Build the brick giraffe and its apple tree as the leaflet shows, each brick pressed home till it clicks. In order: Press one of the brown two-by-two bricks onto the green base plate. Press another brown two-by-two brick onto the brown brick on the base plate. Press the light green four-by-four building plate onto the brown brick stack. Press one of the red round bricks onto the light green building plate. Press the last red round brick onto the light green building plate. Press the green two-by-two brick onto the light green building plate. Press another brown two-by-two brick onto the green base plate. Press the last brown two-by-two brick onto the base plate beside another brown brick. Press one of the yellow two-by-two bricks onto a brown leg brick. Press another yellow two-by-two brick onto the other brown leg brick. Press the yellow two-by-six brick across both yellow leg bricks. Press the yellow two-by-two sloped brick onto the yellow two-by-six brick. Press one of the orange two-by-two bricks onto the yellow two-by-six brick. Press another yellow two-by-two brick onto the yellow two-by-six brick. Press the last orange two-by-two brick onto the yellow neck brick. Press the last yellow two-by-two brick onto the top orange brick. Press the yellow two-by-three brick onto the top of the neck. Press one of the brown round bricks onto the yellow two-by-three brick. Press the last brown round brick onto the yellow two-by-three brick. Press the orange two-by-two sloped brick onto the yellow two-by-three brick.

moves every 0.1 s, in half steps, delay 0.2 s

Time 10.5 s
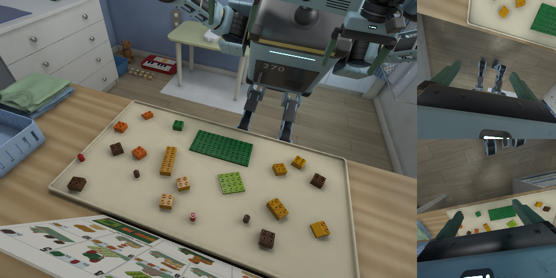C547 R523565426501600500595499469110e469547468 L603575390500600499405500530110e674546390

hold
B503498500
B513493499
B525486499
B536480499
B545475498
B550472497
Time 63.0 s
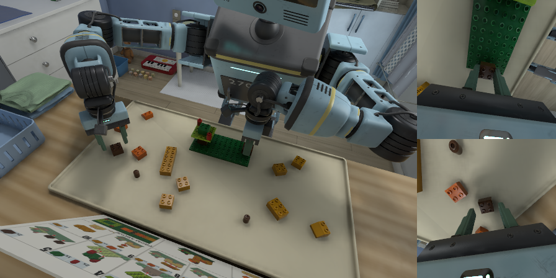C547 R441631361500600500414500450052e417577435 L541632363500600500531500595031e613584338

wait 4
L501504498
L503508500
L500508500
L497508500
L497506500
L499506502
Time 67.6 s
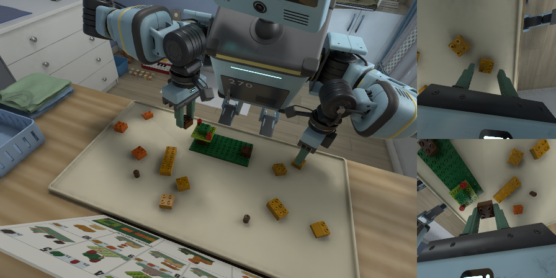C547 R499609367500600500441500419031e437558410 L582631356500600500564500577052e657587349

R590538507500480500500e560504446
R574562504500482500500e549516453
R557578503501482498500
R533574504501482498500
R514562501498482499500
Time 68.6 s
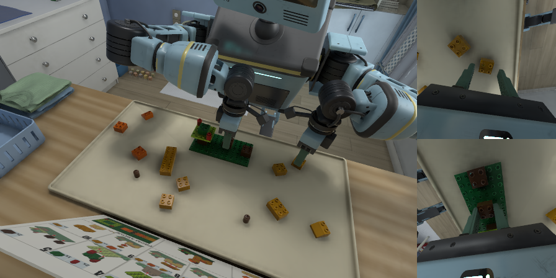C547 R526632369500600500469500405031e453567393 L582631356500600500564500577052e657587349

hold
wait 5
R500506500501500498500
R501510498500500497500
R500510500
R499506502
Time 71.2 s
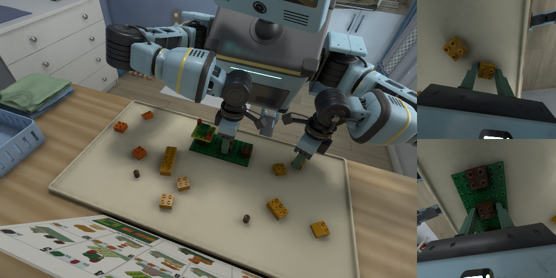C547 R526635369501600500469500405043e452569393 L581637356499600500565500576040e657590349

hold
L500500500500498500460
hold
hold
hold
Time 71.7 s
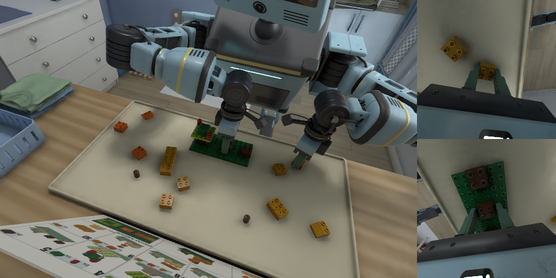C547 R526635369501600500469500405043e452569393 L581637356499600500564500577031e657591350

R500496500 L500498500
R501480498 L500492500
R498462496 L497484500
R487452484500498500500e491474514 L483470504500496500500
R471450466500496500509e489474517 L465460508498490499500
R455462447502494501500 L443462510500486497500
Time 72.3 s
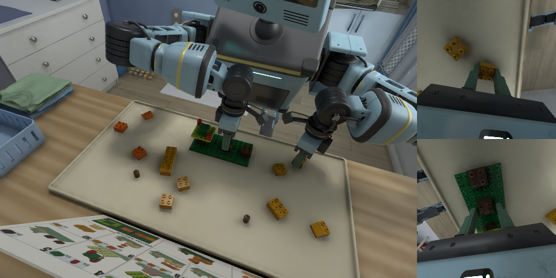C547 R525628368501600499470500405043e452566394 L580633356499600500563501578031e656589348

R444476436502492501500 L423468514501482498500e416470464
R439492429500492500500 L415478515502480501500
R438500428500492500500 L414486517502480501500
R439504426500492500500 L414492517500480500500
R439508426500492500500 L414496517500480500500
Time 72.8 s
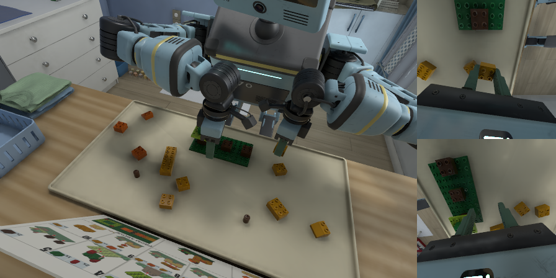C547 R510622350501600500476500403052e448567397 L560626360500600500549500587031e633582340

R439512429499492502500 L425502513500480500500
R441516428499492502500 L441506511500482500500
R442518426500492500500e517512486 L465510508499486502500
R444520430500492500500e521516484 L485514503500490503500
R453520441499492502500e521516484 L497510500
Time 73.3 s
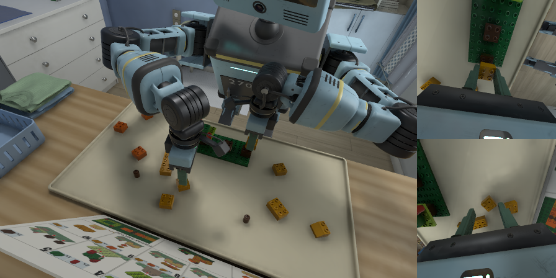C547 R493626330501600501484501401052e450572394 L542626363500600500533500594031e613581338

R464522455499492502500e520518483 L500504500
R479516475 Le499492502
R494514492499498502500
R500504497
hold
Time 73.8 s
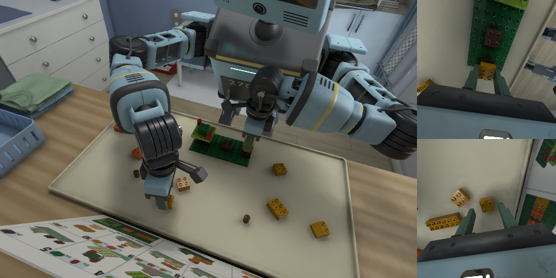C547 R485631319500600500489500401052e454575391 L541627363499600500531500595031e613580338

hold
hold
hold
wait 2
L501504498498500499500
L501508498
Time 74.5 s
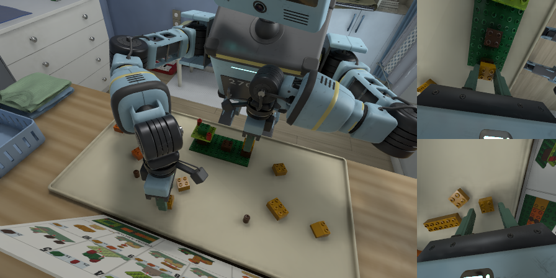C547 R485631320499600500489500401052e454575390 L541628363499600500531500595031e613581338

L500510500
L498508499
L497506500
L497504500
L500508500
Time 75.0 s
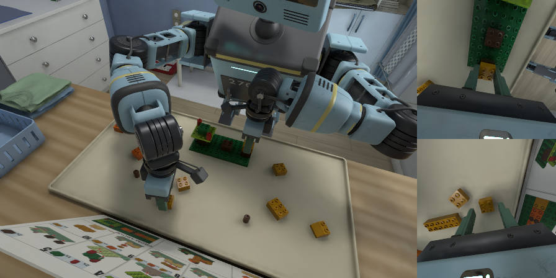C547 R485631320499600500489500401052e454575390 L541630363500600500531500595031e613582338

L500510500
R500500500 L500514500
L500518500500500500500
hold
L502514501
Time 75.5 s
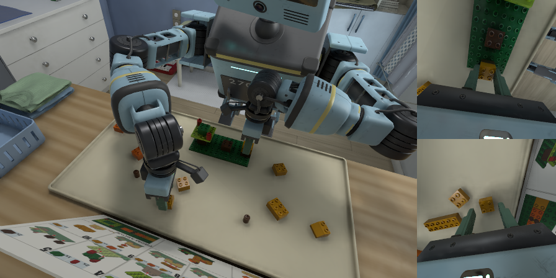C547 R485631320499600500489500401052e454575390 L541631363499600499531501595031e613583338

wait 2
R500512497498500499494 L500508500
R500524497 L500502500500500500512
R500528500 L500500500
R500524500500500500494
R500516500
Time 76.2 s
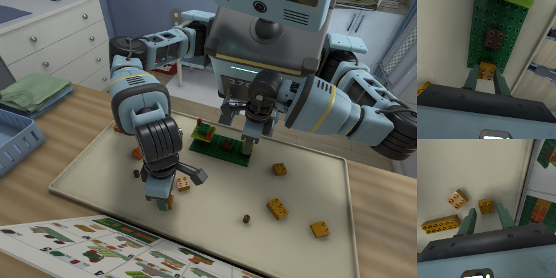C547 R485635319500600499489499401046e453578390 L541631363499600499531501595043e613583338

R500508500500500500460
hold
hold
hold
L500496500
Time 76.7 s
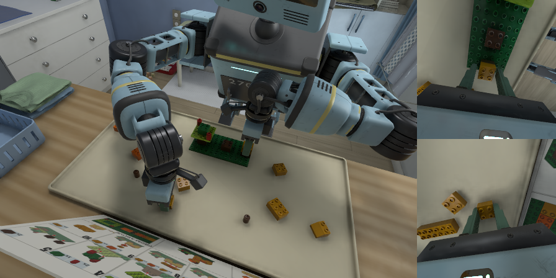C547 R485638320500600499489499401031e453579390 L541631363499600499531501595043e613583338

L502480501
L503464500500496500500
L514462496500484500500
R500500500 L526468490501468498509
R500492500 L538476485501452498500
R500482500 L542484480500442500500
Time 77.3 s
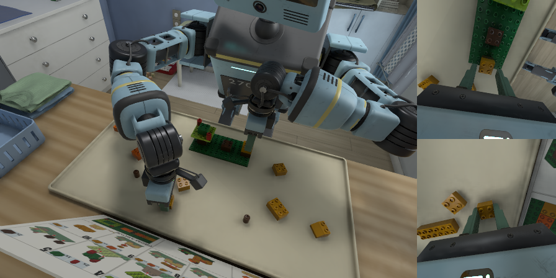C547 R485638320500600499489499401031e453579390 L543624363499600499523501597043e616578339

R506464505500502500500 L542488480500438500500e549486507
R513450516500504500500 L542492478500436500500
R531450538500506500500 L542494475500436500500
R550458559500508500500 L540494473501436498500
R561468574502508501500 L540496471501436498500
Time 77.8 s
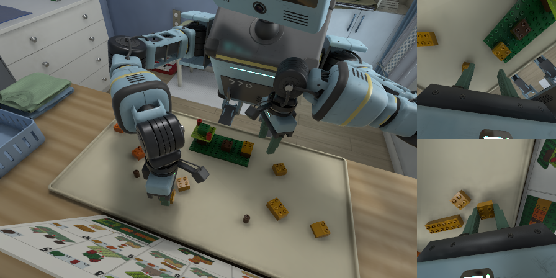C547 R487629322500600499487499401031e451573392 L554620357499600499467501594052e630576340

R566474580503508500500 L540498468500436500500e547494513
R569482583501508498500e495486506 L536498465500438500500e543492514
R569488583500508500500e497478510 L534498466500438500500e538496511
R569496583500508500500 L532502464500436500500e534502512
R570498581501508498500 L531502463500436500500e531498513
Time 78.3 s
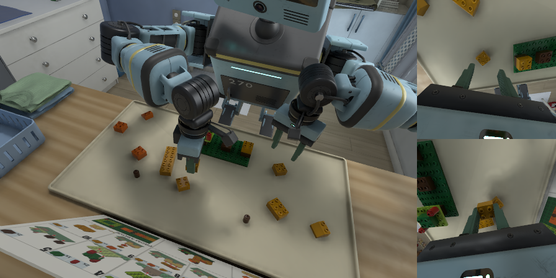C547 R504621343500600499480499402031e448567397 L565619348500600500419500558052e642575344

R570506584501506498500 L530502460501436498500
R567512579500506500500 L529502459501438498500
R551522560500508500500 L526504459500438500500
R535526539501508498500 L522504458500438500500
R518526522503506500500 L520504457500436500500
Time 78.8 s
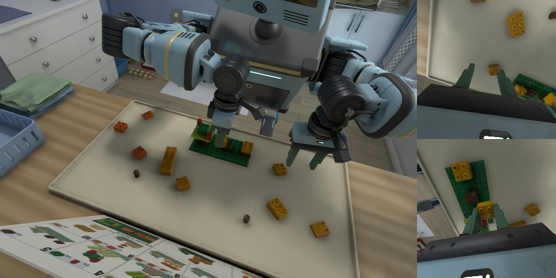C547 R523623365500600499473499404031e452563395 L573620338500600500400500501052e649575347

R506520508 L520506454500436500500e511498506
R502512501500502500500 L517506454500438500500e509496505
L516506456500438500500
L514510455500436500500
L510512454500438500500
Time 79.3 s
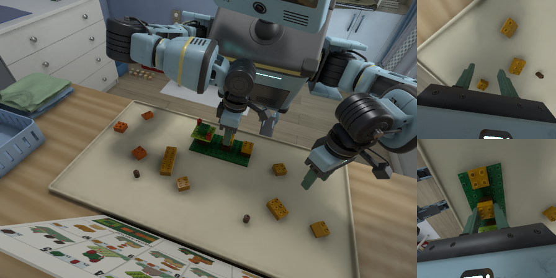C547 R526628370500600500469500405031e453565394 L579621326499600500418500443052e652576348

L508510452500436500500
L507510454501436498500e489500494
L504514454501438498500e486498491
R500502500 L500518456498438499500e484500492
L500524459498436499500e485504493
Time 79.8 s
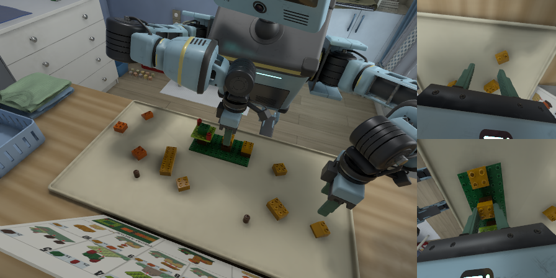C547 R526628370500600500469500405031e453565394 L582624313500600501465501406052e649577346

L498526465500440500500
L498524480500456500500
L501518493500474500500
L498506499499488502500
L500500500
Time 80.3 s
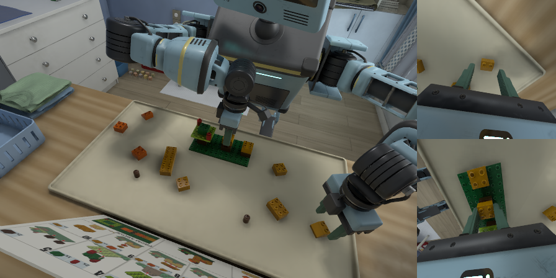C547 R526628370500600500469500405031e453565394 L582630304500600500516500401052e646579345

hold
hold
hold
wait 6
R501504498500500497500
R501508496
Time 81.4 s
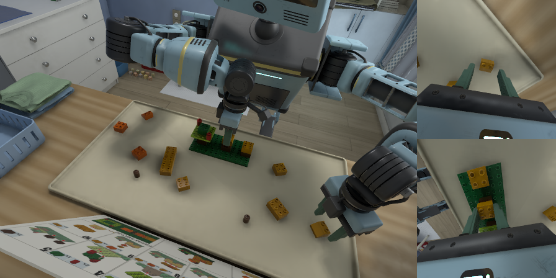C547 R526628370500600500469500405031e453565394 L582631304500600500519500402052e646579345

R500510497
R499508502
R497506503
R499504502
R500508500
